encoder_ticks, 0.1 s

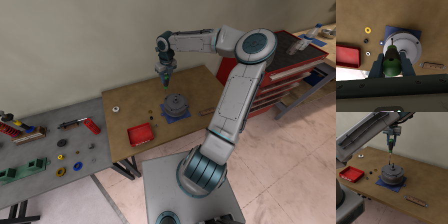R joints 46 52 76 100 -53 71 -160, 573 20 271, 3 2 -100, 39 -92 -1, 31. Torso joints 596. Base. Head -12 55. Camera -7 134 796, 55 -12 -82, -22 -98 0
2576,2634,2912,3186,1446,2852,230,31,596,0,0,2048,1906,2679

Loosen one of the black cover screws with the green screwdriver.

2561,2587,2868,3180,1495,2830,476,21,597,0,0,2048,1907,2679
